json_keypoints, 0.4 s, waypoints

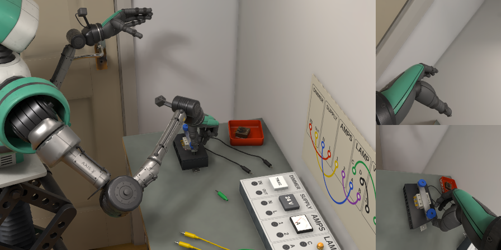R 534 -213 85, -2 -1 -100, 89 45 -2, 24, tips 14 26 124, 23 67 125, 6 64 124, -10 40 66, -22 39 59. L 522 111 362, 74 -67 -8, -66 -70 -27, 96, tips 15 12 123, 21 -106 124, 4 -106 125, -13 -107 122, -28 -104 102. Camera -298 -1540 1242, 42 71 -57, 86 -51 0
{"right": {"points": [536.4, -212.6, 204.9, 514.6, -223.2, 85.3, 554.2, -203.1, 84.5], "thumb": [14.5, 26.1, 124.1], "index": [23.4, 66.9, 125.3], "middle": [6.3, 64.1, 124.4], "ring": [-9.7, 40.0, 66.0], "little": [-21.5, 38.7, 59.1]}, "left": {"points": [434.0, 191.5, 371.9, 484.0, 70.7, 346.2, 561.0, 151.4, 378.0], "thumb": [15.0, 12.0, 123.1], "index": [21.1, -105.6, 124.2], "middle": [4.0, -106.2, 125.3], "ring": [-12.6, -106.9, 121.5], "little": [-28.1, -104.4, 102.2]}}

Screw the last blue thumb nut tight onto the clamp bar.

{"right": {"points": [511.1, -188.6, 206.0, 489.6, -199.5, 86.4, 529.4, -179.3, 85.7], "thumb": [17.5, 27.4, 124.4], "index": [23.6, 67.1, 125.4], "middle": [6.2, 66.6, 125.3], "ring": [-9.7, 40.1, 66.2], "little": [-21.2, 39.6, 58.5]}, "left": {"points": [433.6, 192.4, 372.0, 483.7, 71.6, 346.4, 560.6, 152.4, 378.2]}}
